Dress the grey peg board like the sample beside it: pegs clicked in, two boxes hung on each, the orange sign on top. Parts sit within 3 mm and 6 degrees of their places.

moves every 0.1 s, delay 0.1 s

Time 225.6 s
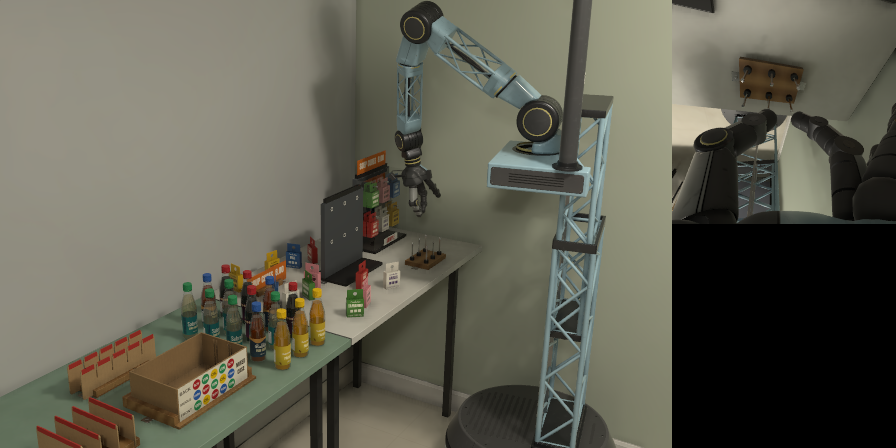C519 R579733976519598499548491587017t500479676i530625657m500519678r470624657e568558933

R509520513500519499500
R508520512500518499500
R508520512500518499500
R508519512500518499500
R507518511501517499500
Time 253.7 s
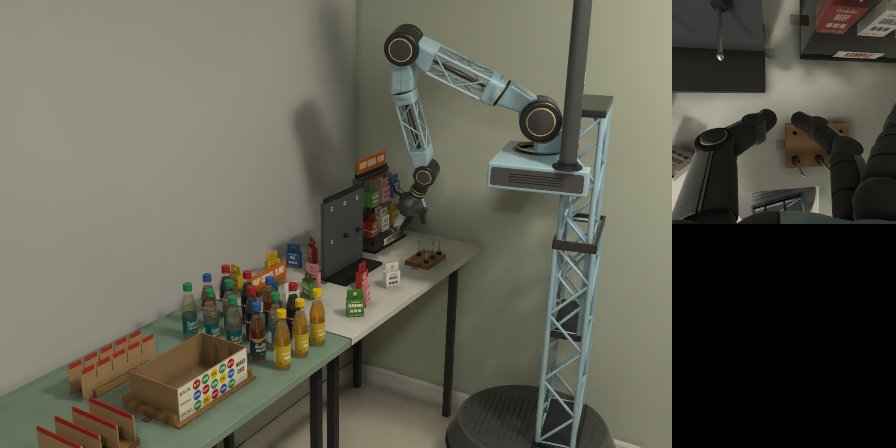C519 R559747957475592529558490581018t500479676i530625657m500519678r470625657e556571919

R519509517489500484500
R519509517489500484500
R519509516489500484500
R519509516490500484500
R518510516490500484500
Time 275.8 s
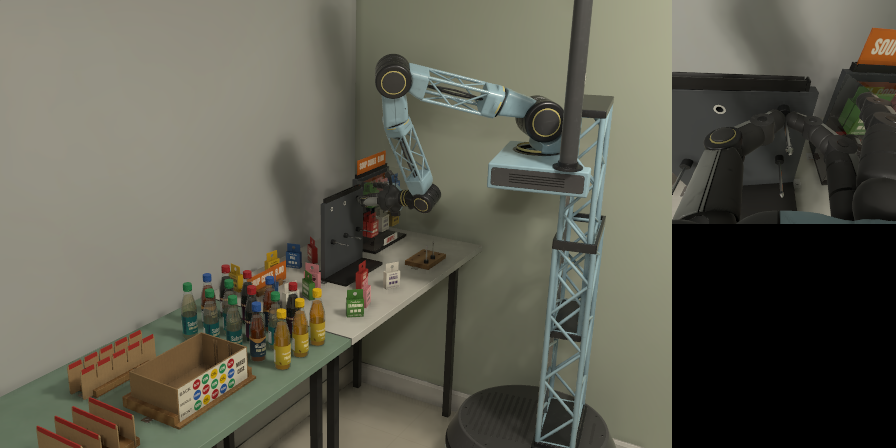C519 R523715955424519562563498578000t500489675i530595676m500512677r470595676e542595886

R489500507
R499501501500500500500
hold
hold
R498500502
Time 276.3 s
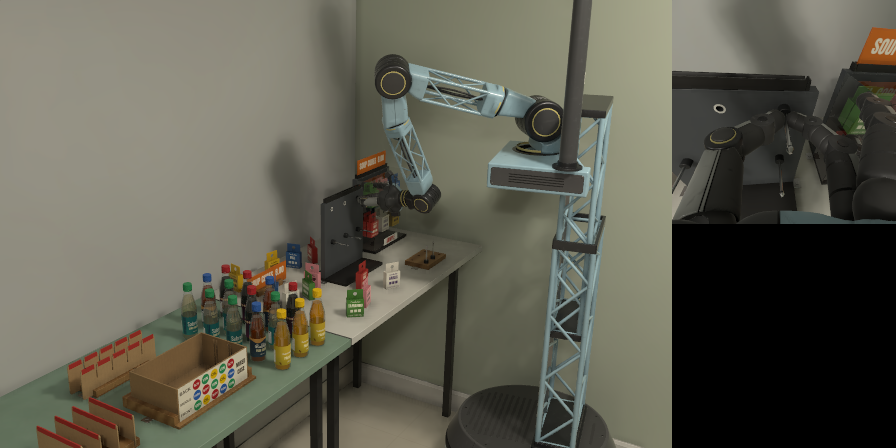C519 R523716955424519562563497578000t500489675i530595676m500512677r470595676e542594886

hold
hold
R500499501500499501500
R502499500
hold
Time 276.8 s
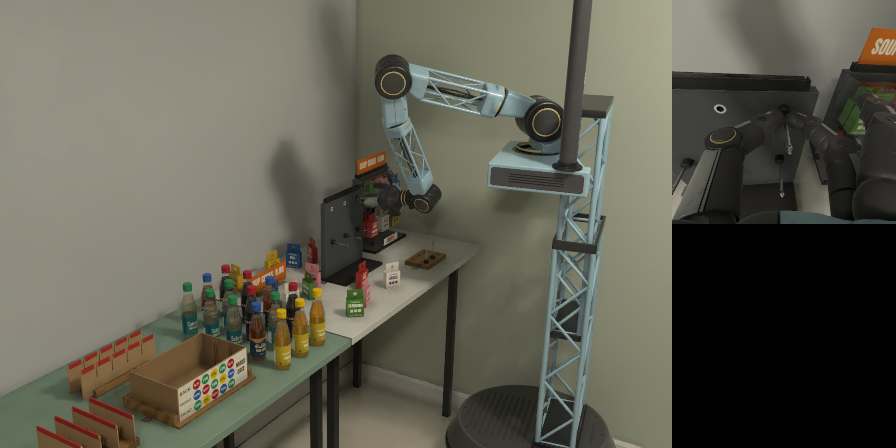C519 R523715955423519561562498578000t500489675i530595676m500512677r470595676e542595886

R500500500
R496500503
R492500505
R491499505
R492500505
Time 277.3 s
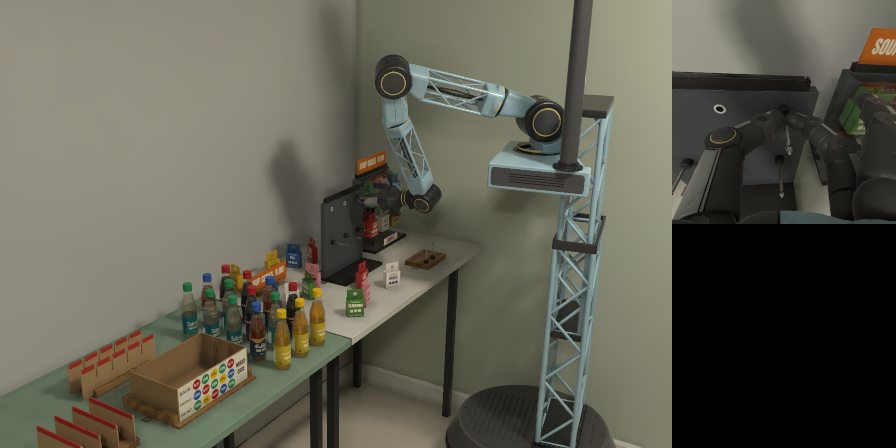C519 R523715955424519562562498578000t500489675i530595676m500512677r470595676e543595887

R495500504
R497500502
hold
hold
R497499502t500505498m500491497
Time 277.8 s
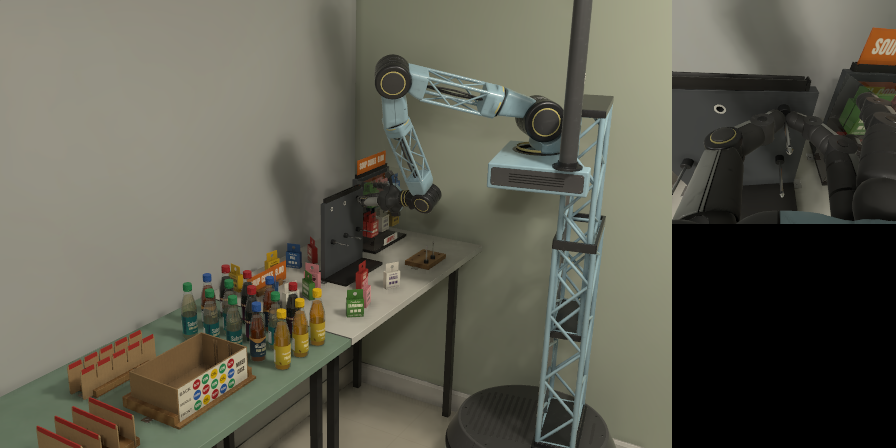C519 R523715955424519562562498578000t500489675i530595676m500512677r470595676e542595887

Rt500500501m500499500
R498499502t500499500m500501500
R499499502t500499500
R503498499t500499500m500501500
R510496495t500498500
R519494489500500499500t500494500i500502499m500505500r500502499e501497490
R527495486500501496500t500491500i500515491m500506500r500514493e502495487
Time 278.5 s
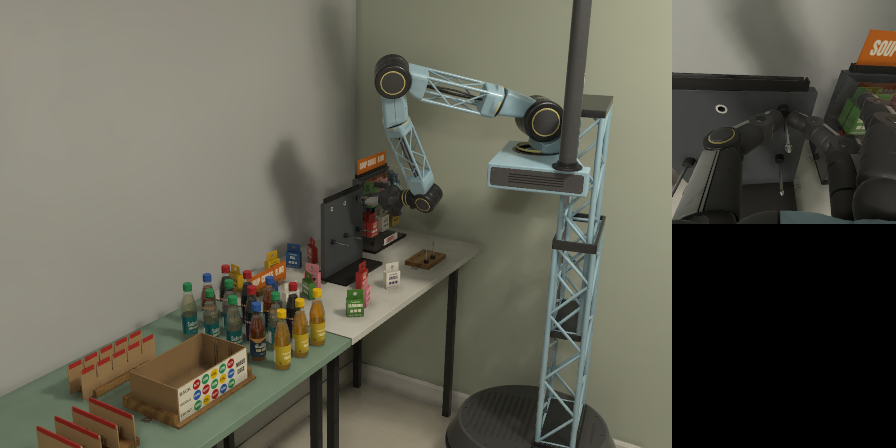C519 R526714954423519562562498578005t500487675i530595676m500514677r470595676e543594885

R527500488500501492500t500492500i500521488m500504500r500520489
R524506493499501488500i500520487r500519488
R521511498497501484500t500498501i500514489m500500501r500515489
R520514500496502482500i500505496r500511492
R520516500496502481500i500506495r500507494
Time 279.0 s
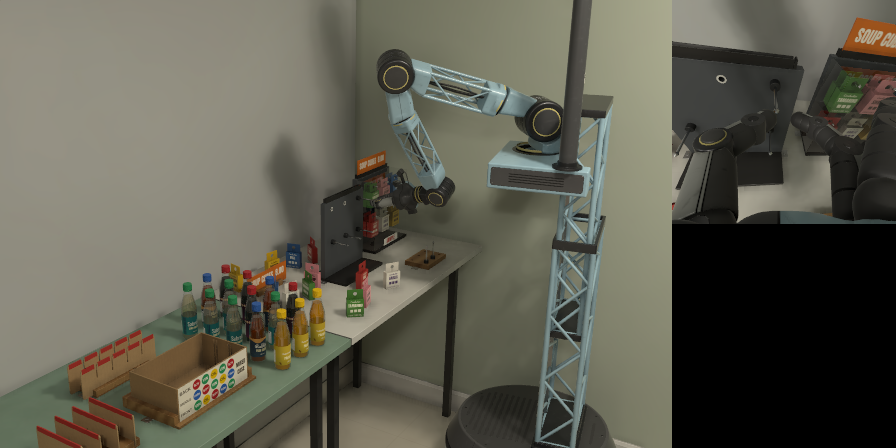C519 R539717950430535562562487577018t500478676i530616664m500519678r470619662e545586883

R519516500496502481500r500504497e509477500
R518515501495502481500i500505496e510475501
R519515501494503482500i500505496
R519515501493503482500i500505496
R518516501492502482500
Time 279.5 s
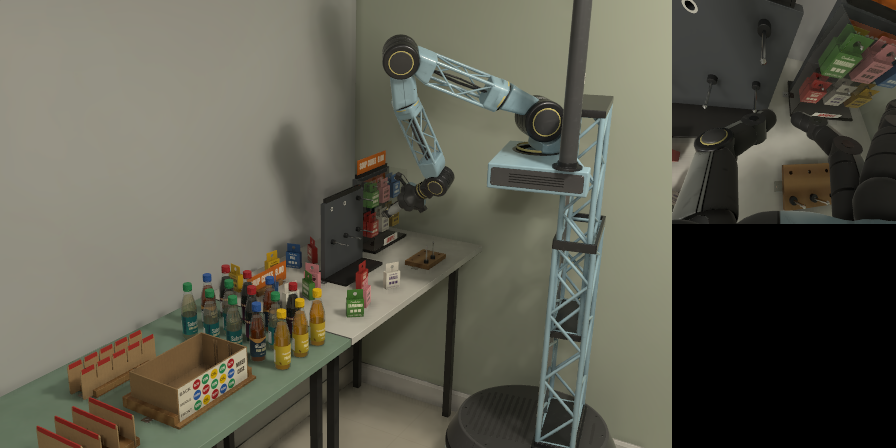C519 R550726950448561560559474577018t500478676i530622659m500519678r470625657e549576885

R518515501491501482500i500502498
R518515501491501482500
R518516501490500483500e508485515
R518516501490499483500e507488519
R518516502489499484500e506490525
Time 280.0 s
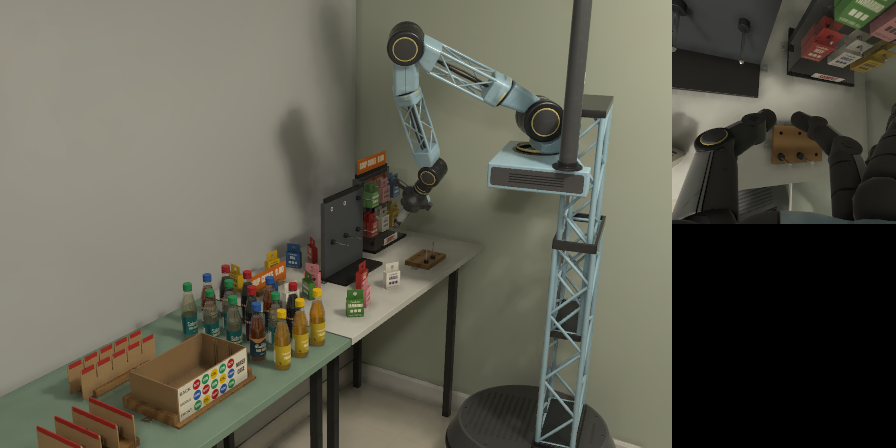C519 R560736950472582549550469581018t500478676i530625657m500519678r470625657e553568894

R518516502488499484500
R518516502488497484500
R518516502488496485500
R518516502488496486500
R518517502487496486500
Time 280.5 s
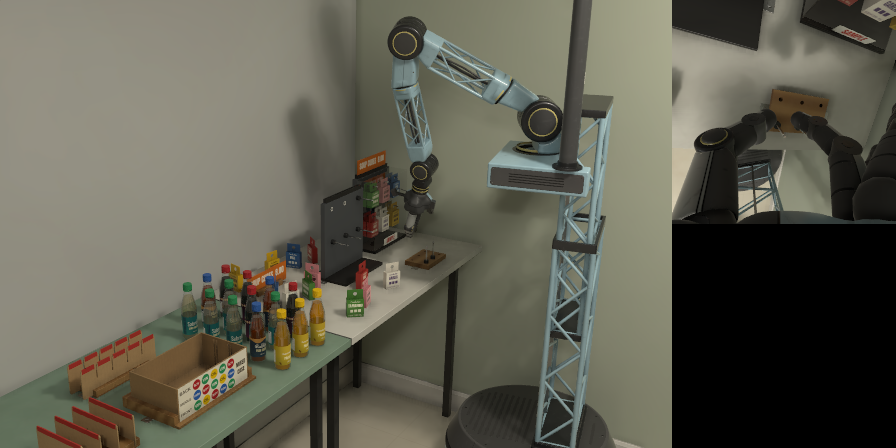C519 R570745950495595530538474589018t500478676i530625657m500519678r470625657e556567910

R518517502487494486500
R518517502488494487500
R516519502489494488500
R514522501491495490500
R509526501494496493500
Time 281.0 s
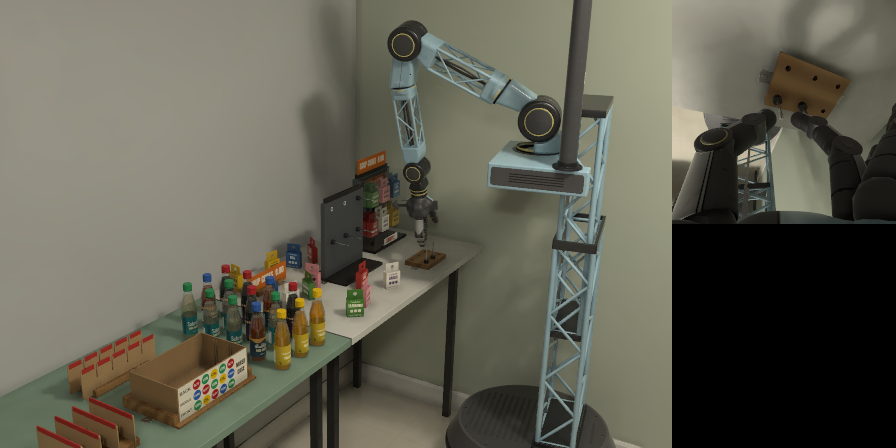C519 R580755951516598511523486596018t500478676i530625657m500519678r470625657e557574929

R505528500496498496500
R502526499
R501521500
R500514501
R500507500
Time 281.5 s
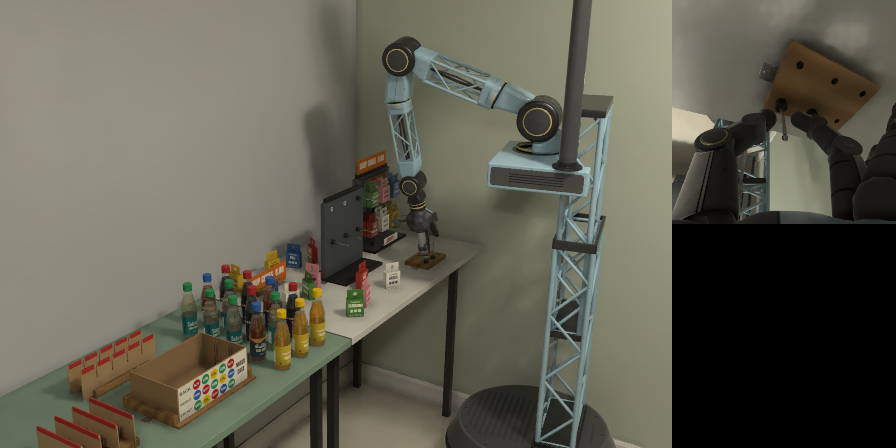C519 R582768951521598506520490597018t500478676i530625657m500519678r470625657e554586934

R500503500
hold
hold
hold
R499500499t500504500m500496500
Rt500506500m500494500
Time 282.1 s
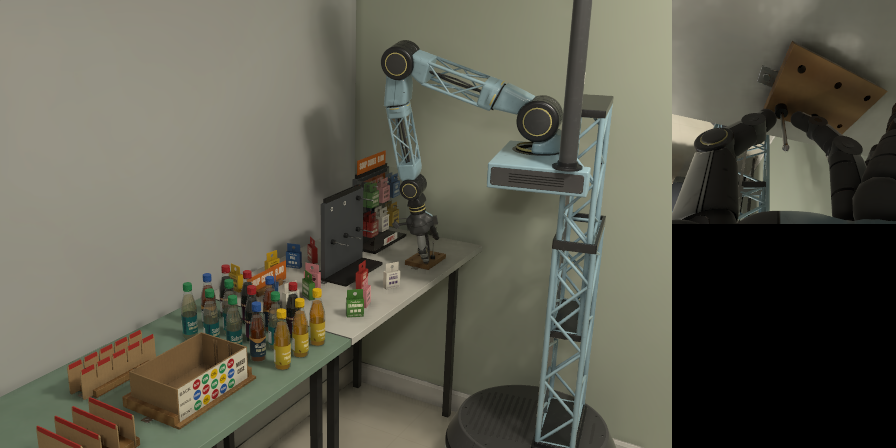C519 R582769951521598506520489597018t500478676i530625657m500519678r470625657e553587934

R499500499
Rt500506500m500494500
Rt500506500m500494500
Rt500506500m500494500
Rt500504499m500498499
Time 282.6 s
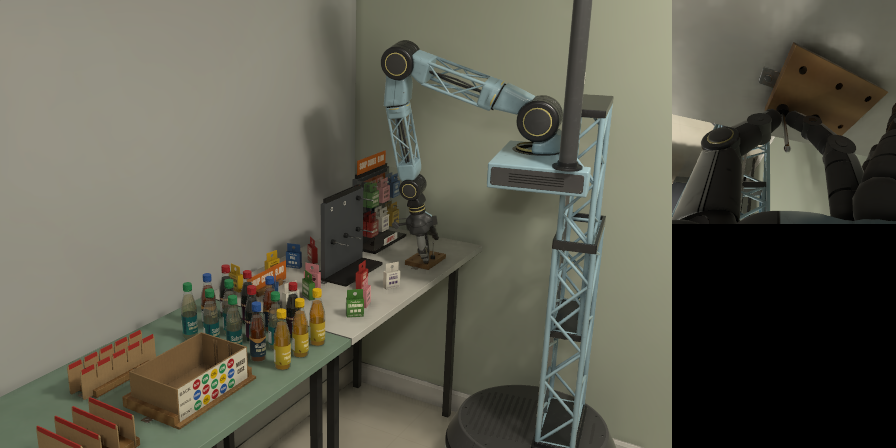C519 R582769951521598506520489597003t500486677i530625657m500511679r470625657e553587934

Rt500505498i500498502m500492496r500499501
Rt500508496i500493506m500485493r500495504
Rt500511495m500481491r500491507
Ri500493506r500492506
Rt500511495i500492506m500481492r500492506
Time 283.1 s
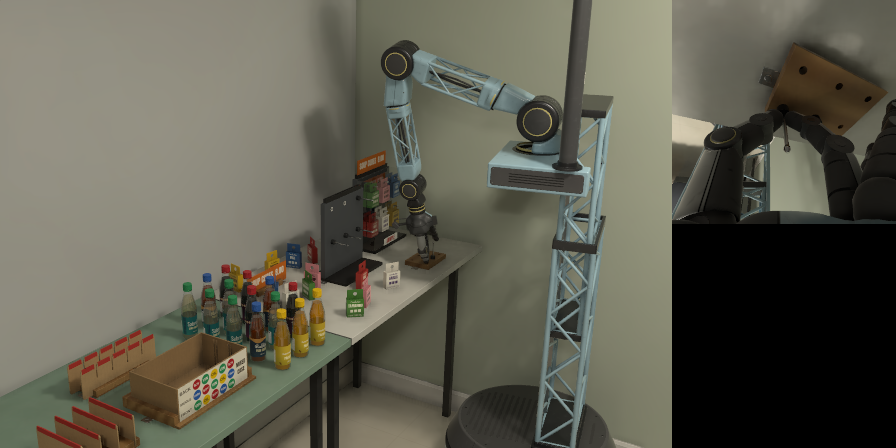C519 R582769951521598506520490597000t500487676i530619662m500510678r470618663e553587934

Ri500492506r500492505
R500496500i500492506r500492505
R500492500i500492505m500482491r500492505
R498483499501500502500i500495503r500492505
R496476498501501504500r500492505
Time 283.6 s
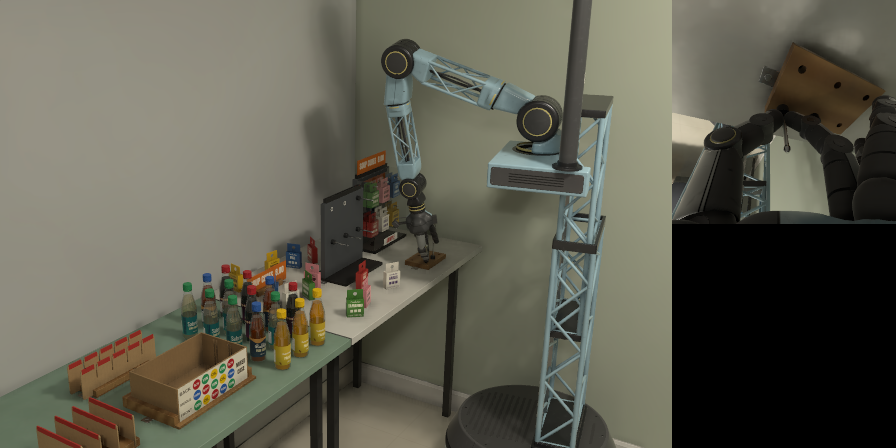C519 R582767951520598506520489597000t500488676i530607671m500509678r470606670e554583933

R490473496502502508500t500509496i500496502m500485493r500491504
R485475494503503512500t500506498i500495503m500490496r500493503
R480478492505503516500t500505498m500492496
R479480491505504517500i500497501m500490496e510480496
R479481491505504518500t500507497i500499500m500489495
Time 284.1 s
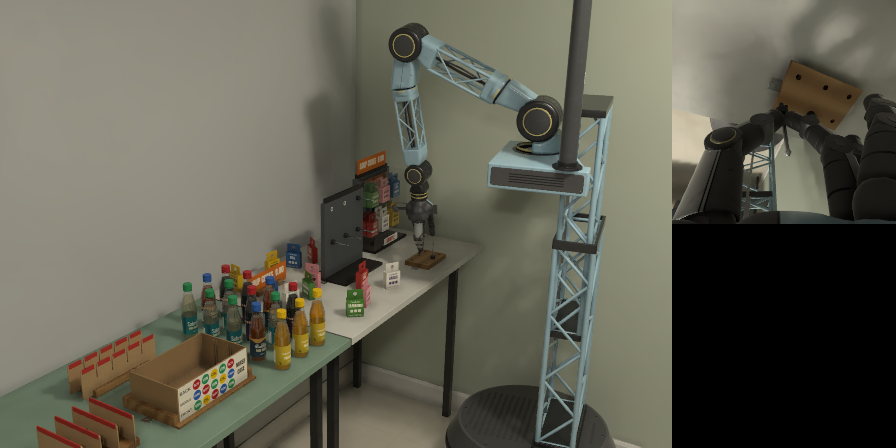C519 R574754948500599512527488596000t500488676i530601674m500509678r470596675e561569931

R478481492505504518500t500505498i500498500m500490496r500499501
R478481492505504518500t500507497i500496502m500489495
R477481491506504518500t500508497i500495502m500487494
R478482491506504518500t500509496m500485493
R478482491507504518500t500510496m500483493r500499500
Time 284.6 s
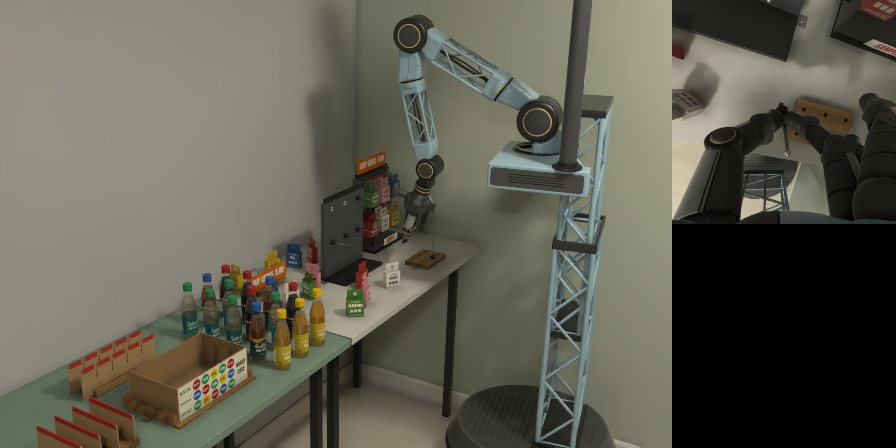C519 R561743943471593523537489592000t500488676i530596676m500509678r470595676e562565928

R478483491507504518500t500511495m500482491
R478483491507504518500e486512482
R478483491508504518500e484515480
R477483490508504518500e484518481
R477483491508504518500e484520480
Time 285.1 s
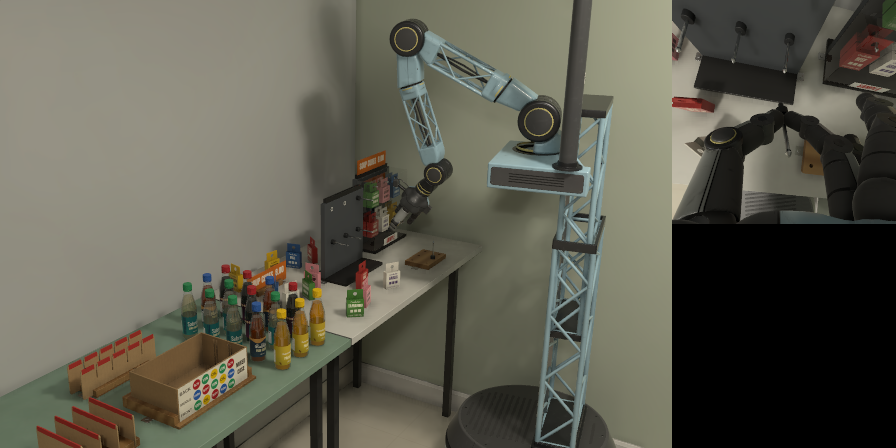C519 R548733939446575537547491588000t500488676i530595676m500509678r470594676e556570920

R477483491508504518500
R476484491509504517500
R476484491510504517500
R476484491510504517500
R477484491510504517500
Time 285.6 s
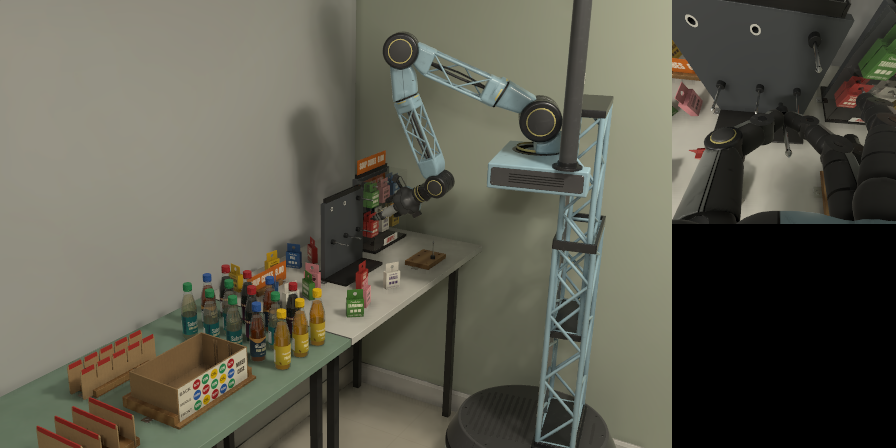C519 R537724935431552550555493583000t500488676i530595676m500509678r470594676e550578911

R476485491509504517500
R476486492509504516500
R476491498507503513500
R477495503505502509500
R481499506503501505500t500509497i500499500m500485493
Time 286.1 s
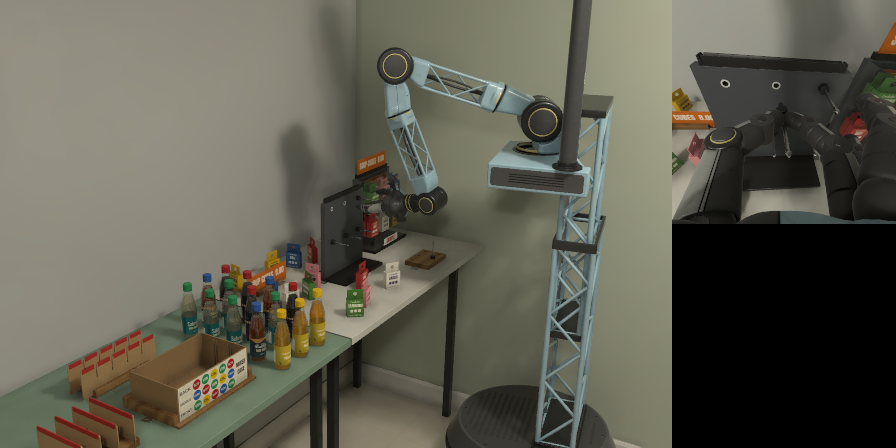C519 R523715932424522561562497578000t500488675i530595676m500509678r470594676e544589901

R487501506t500505498m500490495
Rt500504498i500501500m500491496r500501500
Ri500503499r500502499
Ri500503499r500503499
Ri500502499
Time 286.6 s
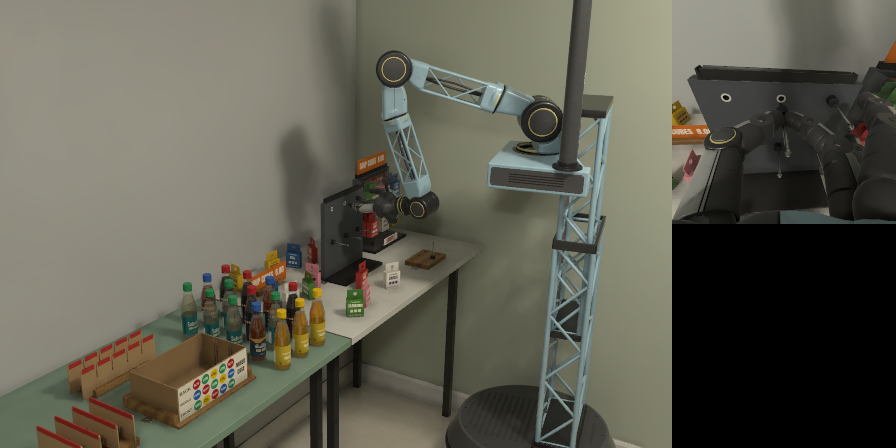C519 R518715934424519562563497578000t500488676i530596676m500509678r470596676e544590901

R499500501
R498500502499501499500
R497500503499501498500
R496499503498501498500
R495499503498501498500
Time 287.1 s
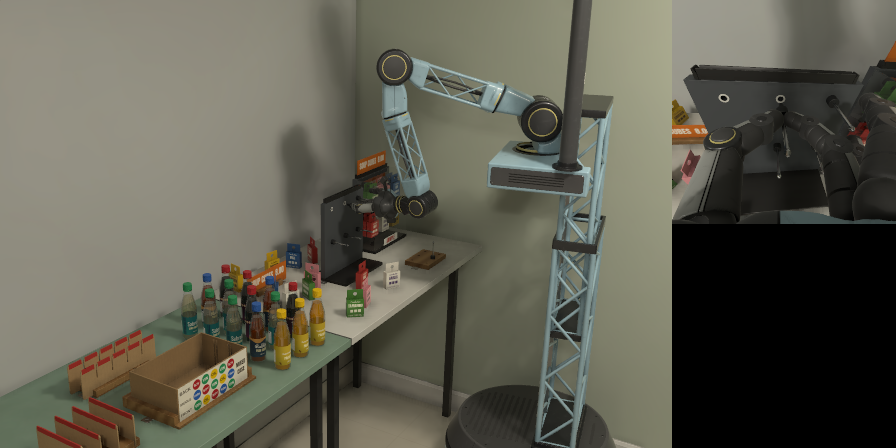C519 R517715935425521563564497577000t500488676i530597675m500509678r470598675e545588903

R495499503498501497500
R496499503498500497500e504490500
R496499503499500498500
R496499503
R496500503
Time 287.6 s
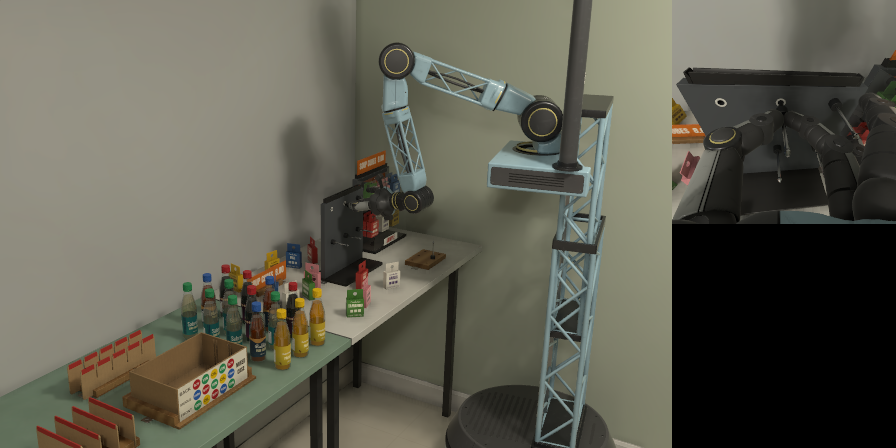C519 R515715936426525563564497577000t500488675i530597675m500509678r470598675e547584903

R495500504t500506498m500489495
R493500505t500507498i500499501m500487495r500498501
R491500506i500498501m500485494
R490501507t500509497m500484493r500498501
R489501507t500510496i500498501m500482492r500498501
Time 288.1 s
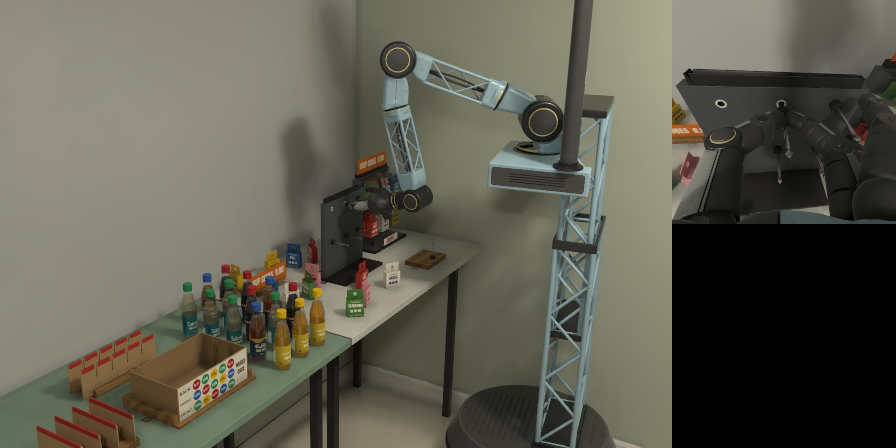C519 R514714936426526563564497577000t500489675i530596676m500510678r470596676e547583903

R499501501500500500500m500481492
hold
hold
hold
hold
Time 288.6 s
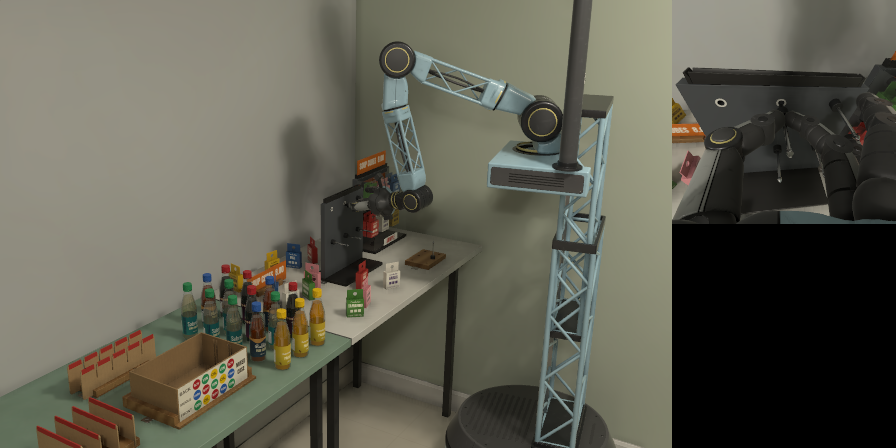C519 R515715936427526563564496577000t500490675i530595676m500510678r470595676e547583904

hold
R499500502500500501500
R500500501
R502500500
R505500498500500501500
R507500496t500508497i500499500m500484493r500499500
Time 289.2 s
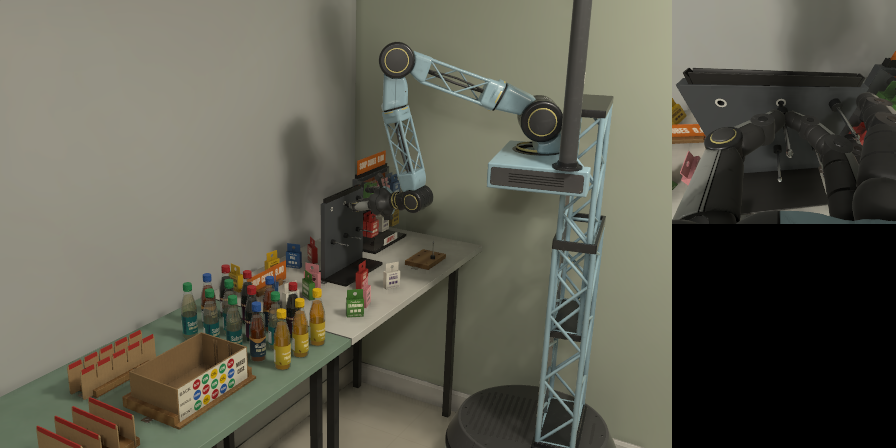C519 R515715936426525563564497577000t500489675i530595676m500509679r470595676e547584903

R507499496501500501500t500505498m500490495
R505499497t500503499i500500499m500493497
R503500498t500505499i500501500m500491496r500501500
R501500499500500501500t500506498i500501500m500488495
Rt500507497m500486494
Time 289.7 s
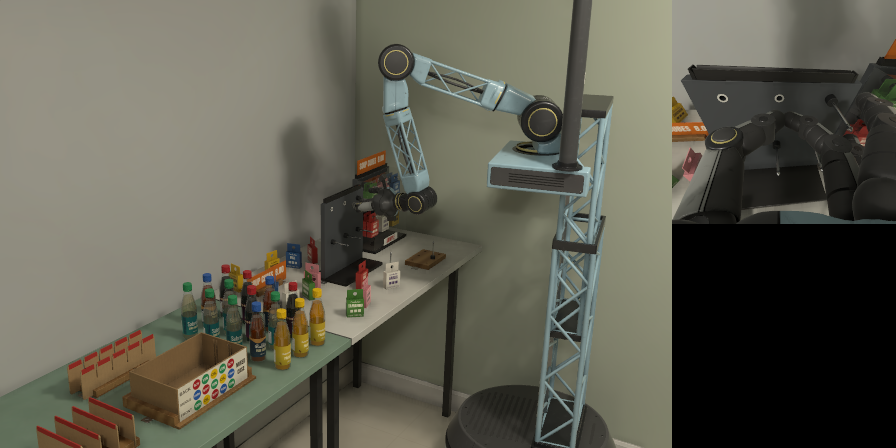C519 R518715934426524563564497577000t500490675i530595676m500508678r470595676e546585902

R500499500t500509496m500484492
Rt500510495m500482491r500499500
Rt500505498i500493503m500490495r500495502
Rt500500499i500499500m500496498r500499500
Ri500507497m500497498r500507497
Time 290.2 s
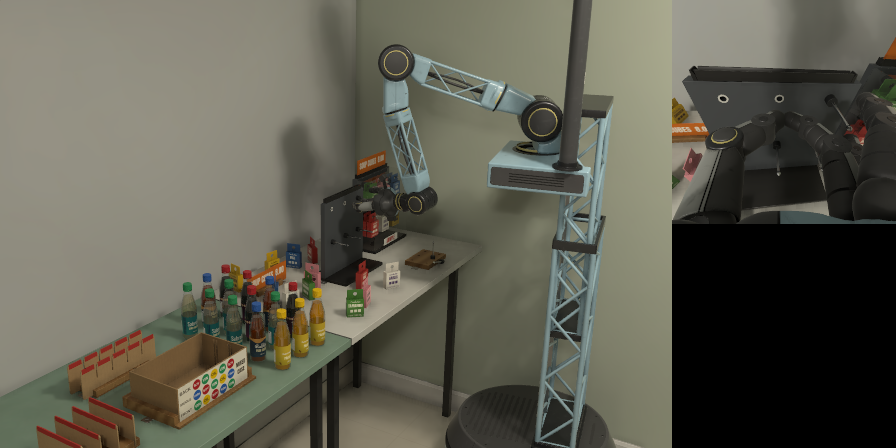C519 R518714934426524563564498577000t500490675i530592678m500508678r470593677e546585902

Ri500513494r500512494
Ri500513493r500512493
Rt500501500i500509495r500509495
Ri500506496r500506496
Ri500504498r500504498
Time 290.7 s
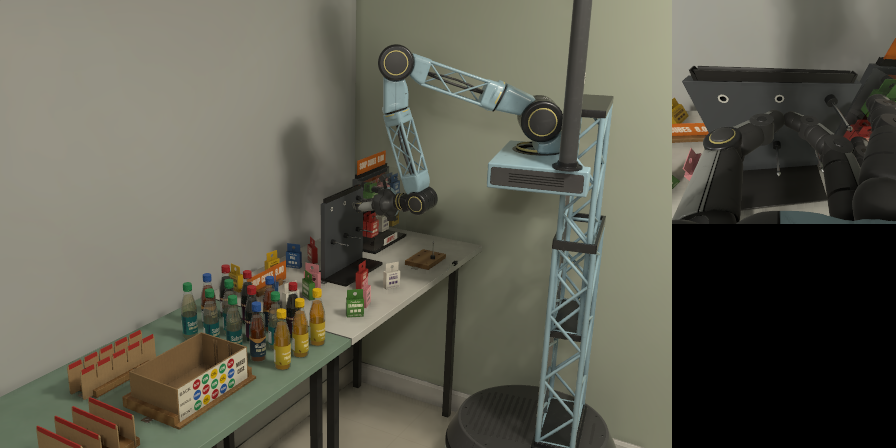C519 R518714934426524563564498577000t500489675i530607670m500509678r470607670e546585902

Ri500502498
Ri500501499r500502499
Ri500501499
hold
hold
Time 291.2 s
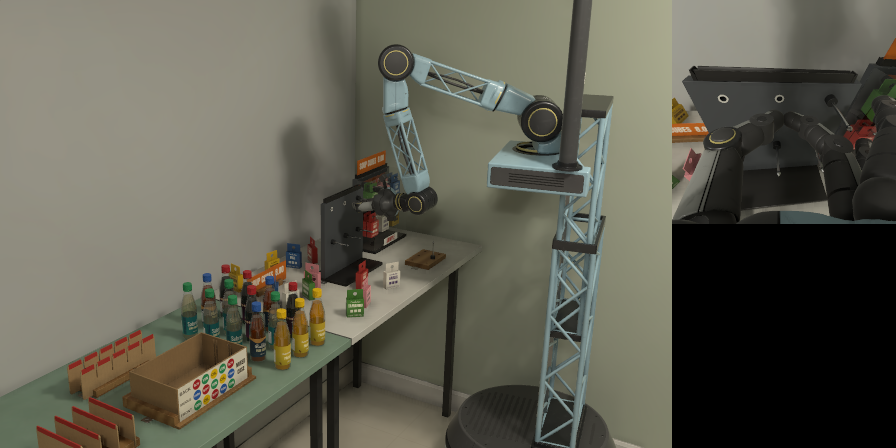C519 R518714934426524563564498577000t500488675i530610668m500509678r470610668e546585902

hold
hold
hold
hold
hold
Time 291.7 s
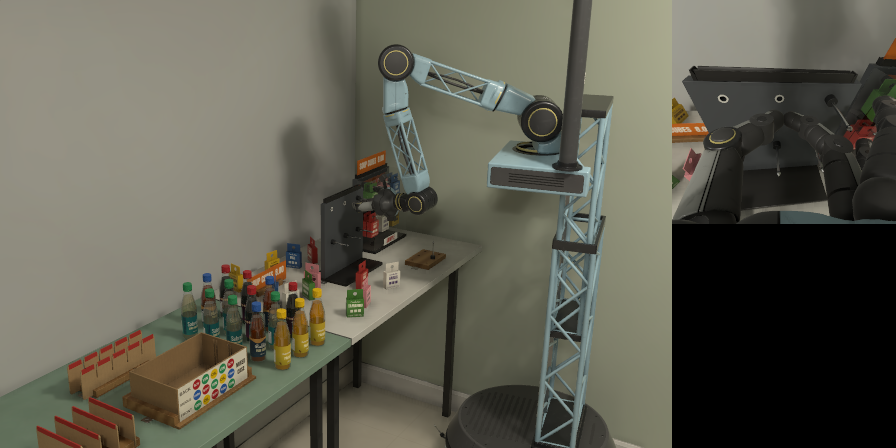C519 R518714934426524563564498577000t500488675i530610668m500509678r470610668e546585902

hold
hold
hold
hold
hold
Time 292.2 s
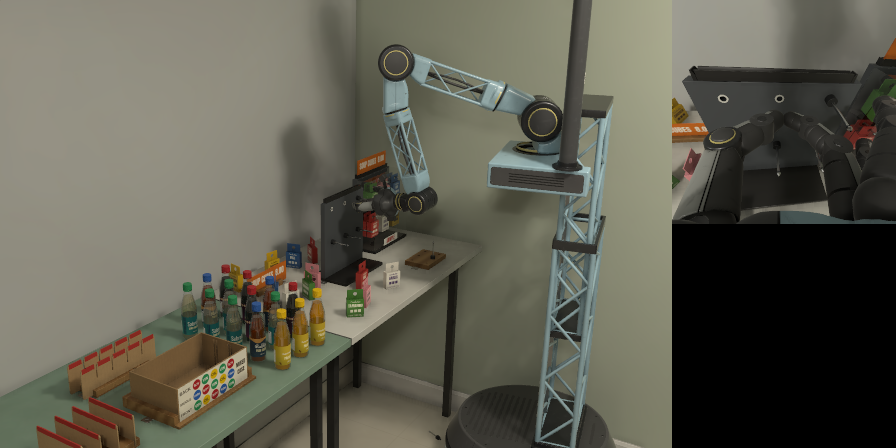C519 R518714934426524563564498577000t500488675i530610668m500509678r470610668e546585902

R501500500t500501500i500501499m500498499r500501499
Rt500496500i500506496m500503500r500507495
R501500499t500491500i500511492m500510500r500512491
R502499499t500489500i500511492m500511500r500512491
R506497496i500509493r500509493
R511496493
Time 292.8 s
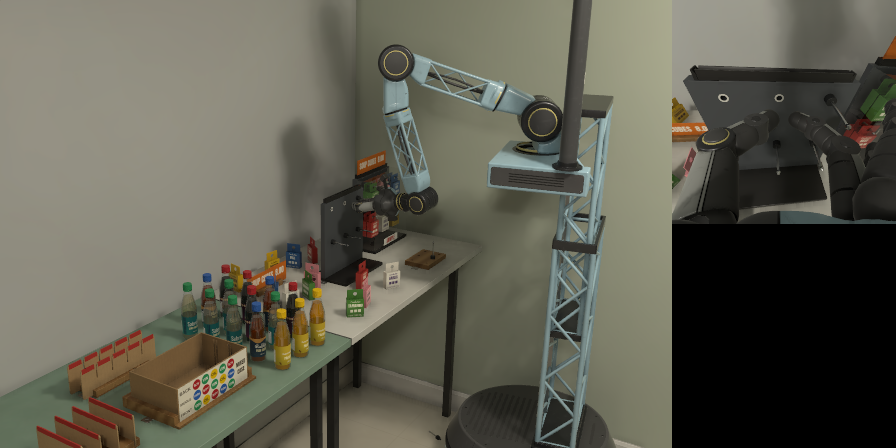C519 R519714934426524563564498577017t500479675i530622659m500519678r470623658e546585902

R519495490499500498500
R525494490498500496500t500500501i500501499
R526498496496500492500
R523504502493500488500m500499500
R519509507491500484500t500501500
